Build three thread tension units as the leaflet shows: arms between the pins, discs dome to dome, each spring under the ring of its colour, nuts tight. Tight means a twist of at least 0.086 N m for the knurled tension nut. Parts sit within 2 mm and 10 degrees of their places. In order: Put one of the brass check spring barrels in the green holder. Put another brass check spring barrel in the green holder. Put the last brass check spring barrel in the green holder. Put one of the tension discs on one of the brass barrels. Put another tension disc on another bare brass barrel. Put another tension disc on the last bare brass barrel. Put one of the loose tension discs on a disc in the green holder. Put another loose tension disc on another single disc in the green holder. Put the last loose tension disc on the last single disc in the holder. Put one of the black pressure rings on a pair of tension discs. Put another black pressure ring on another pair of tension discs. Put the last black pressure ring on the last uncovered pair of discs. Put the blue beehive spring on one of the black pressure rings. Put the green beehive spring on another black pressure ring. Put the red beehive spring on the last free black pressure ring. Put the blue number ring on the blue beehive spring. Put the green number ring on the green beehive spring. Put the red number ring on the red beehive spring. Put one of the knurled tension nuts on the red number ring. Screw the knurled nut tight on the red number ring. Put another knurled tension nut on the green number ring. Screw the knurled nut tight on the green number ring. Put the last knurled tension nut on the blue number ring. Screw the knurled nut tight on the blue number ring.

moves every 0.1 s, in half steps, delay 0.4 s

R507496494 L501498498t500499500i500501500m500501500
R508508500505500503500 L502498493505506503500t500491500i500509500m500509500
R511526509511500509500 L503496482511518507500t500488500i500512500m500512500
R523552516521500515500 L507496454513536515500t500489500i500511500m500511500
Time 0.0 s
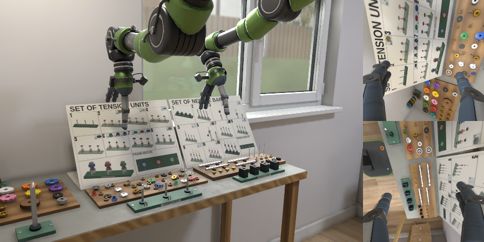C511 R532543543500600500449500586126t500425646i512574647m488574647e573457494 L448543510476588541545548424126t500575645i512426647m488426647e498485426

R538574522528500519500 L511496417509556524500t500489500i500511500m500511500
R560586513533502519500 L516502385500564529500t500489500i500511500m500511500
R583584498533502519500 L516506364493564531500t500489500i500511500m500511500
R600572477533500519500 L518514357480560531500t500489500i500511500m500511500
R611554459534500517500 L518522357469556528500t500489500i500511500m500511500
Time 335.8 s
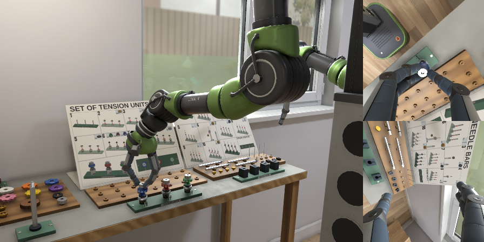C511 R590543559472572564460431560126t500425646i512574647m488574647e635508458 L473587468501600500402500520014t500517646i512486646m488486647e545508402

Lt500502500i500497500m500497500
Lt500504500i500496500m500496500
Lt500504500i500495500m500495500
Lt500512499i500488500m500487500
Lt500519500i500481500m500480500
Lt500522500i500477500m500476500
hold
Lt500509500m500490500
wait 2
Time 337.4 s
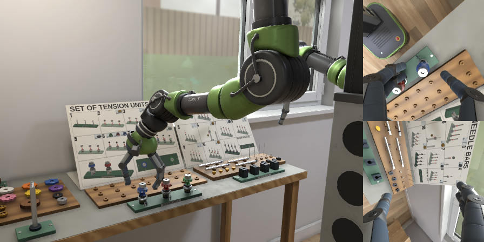C511 R590543559472572564460431560126t500425646i512574647m488574647e635508458 L474588468501600500402500520069t500544646i512458646m488457647e545508402

L515500514
L502500535
L504500543500500500500
L515500544
L534500532t500494500
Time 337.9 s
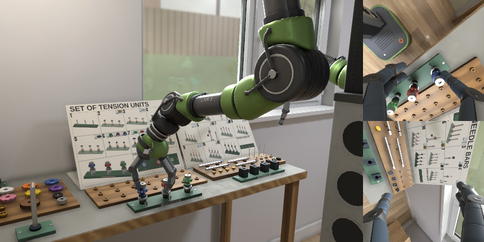C511 R590543558472572564460431560126t500425646i512574647m488574647e635508458 L482588462500600500402500520070t500545646i512458646m488457647e550506395

L548498513t500493500
L547498484t500493500
L536498460t500493500
L508500450
L483502451
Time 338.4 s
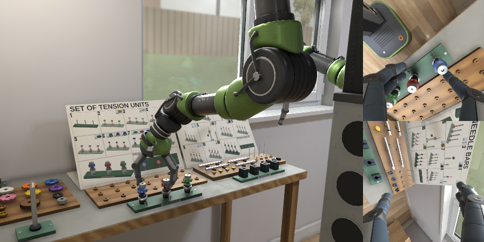C511 R590543559472572564460431560126t500425646i512574647m488574647e635508458 L485588470500600500402500520072t500547646i512458646m488457647e545507396

L462500471t500502500
L455500495t500503500
L462500520t500505500
L473498537t500508500
L493498546t500509500
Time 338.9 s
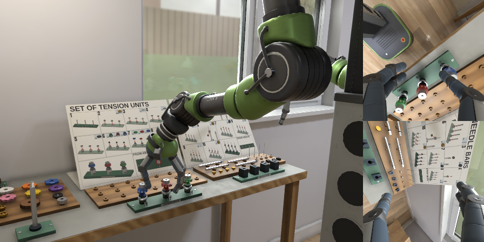C511 R590543559472572564460431560126t500425646i512574647m488574647e635508458 L487588462500600500402500520065t500539646i512458646m488457647e550505391

L508498554t500510500
L529498548t500505500
L546500522t500498500
L547498490t500496500
L537498462t500495500
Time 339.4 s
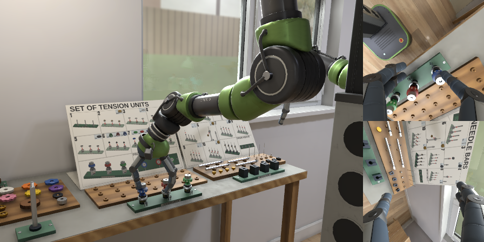C511 R590543558472572564460431560126t500425646i512574647m488574647e635508458 L482588467500600500402500518076t500551645i512458646m488457647e547507396

L510498449t500494501
L485500444t500494501
L463502459t500498500
L452500491t500501500
L458500521
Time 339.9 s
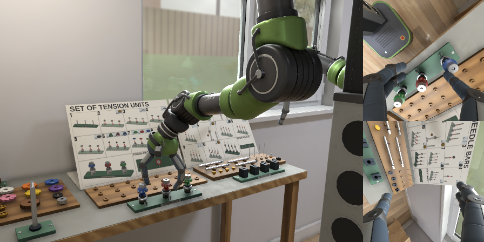C511 R591543559472572564460431560126t500425646i512574647m488574647e635508458 L489588465500600500402500521068t500543646i512458646m488457647e547505392

L473500537t500505500
L493498546t500507500
L510498553t500508500
L528498552t500508500
L545500526t500497500
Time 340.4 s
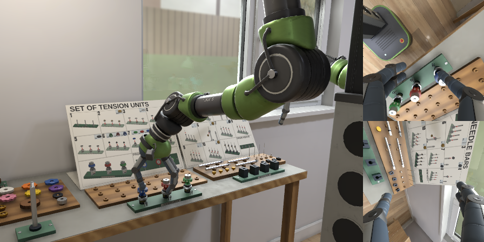C511 R590543558472572564460431560126t500425646i512574647m488574647e635508458 L483588462501600499402501519063t500538645i512458646m488457647e549506395

L548500492t500495500
L537498462t500494500
L511498447t500494500
L485500444t500495500
L462500463t500499500
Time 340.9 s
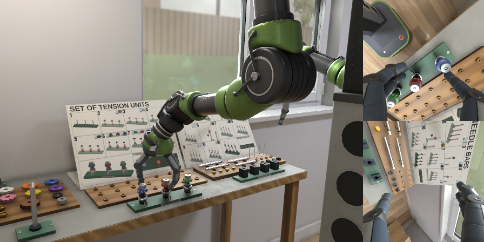C511 R590543560472572563460431561126t500425646i512574647m488574647e635508458 L487588470500600500402500519075t500549645i512458646m488457647e546506395

L453500495
L461500522t500502501
L474498539
L493498546t500507501
L508498554t500509501
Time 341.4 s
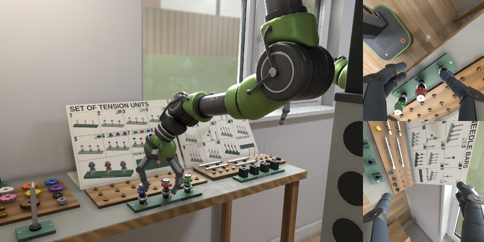C511 R590543558472572564460431560126t500425646i512574647m488574647e635508458 L485588461501600500402501520065t500540645i512458646m488457647e550505392

L528498552t500508500
L547500526t500497500
L550500492t500495500
L542498465t500494500
L529498464t500494500
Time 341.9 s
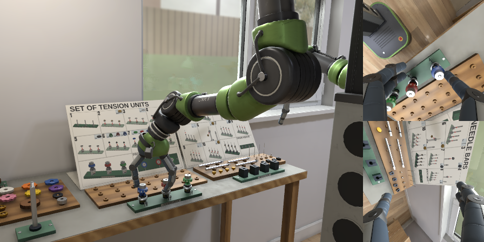C511 R590543558472572564460431560126t500425646i512574647m488574647e635508458 L483588468500600500402500518076t500551646i512458646m488457647e546507396

L521500473t500495499
L511500488
Lt500500499
Lt500501500
hold
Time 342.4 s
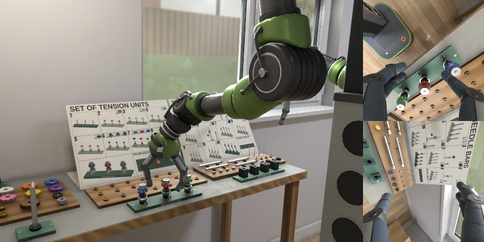C511 R590543559472572564460431560126t500425646i512574647m488574647e635508458 L491588465500600500402500520069t500543645i512458646m488457647e548505390

hold
hold
L468490503t500491501i500509501m500508500
L434484509t500488501i500512501m500512500
L406484515t500498500i500501500m500501500
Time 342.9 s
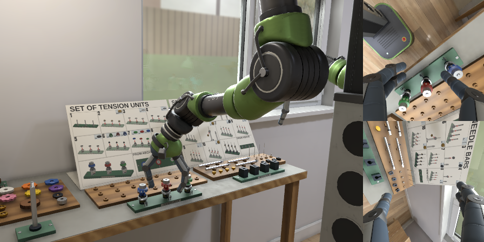C511 R590543559472572564460431560126t500425646i512574647m488574647e635508458 L491588465500600500402500520069t500544645i512458646m488457647e547505390

L400490515501494502500t500495499i500505499m500505499
L420496513501456502500t500505501i500504500m500504500
L450502508500414500500t500508502
L480502504500378500500i500503500
L494498500499362502500
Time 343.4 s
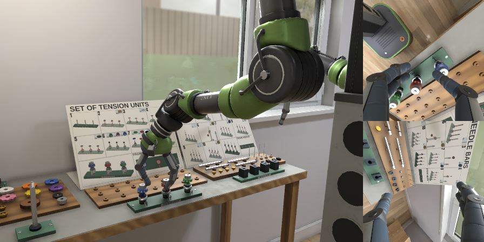C511 R591543559472572564460431560126t500425646i512574647m488574647e635508458 L478586467500600501402500518047t500529644i512465646m488464647e547507397

L500496500499356502500t500499500
L502496499496354501500
L502496499498354501500
L499496498498362499500
L499498498498400499500
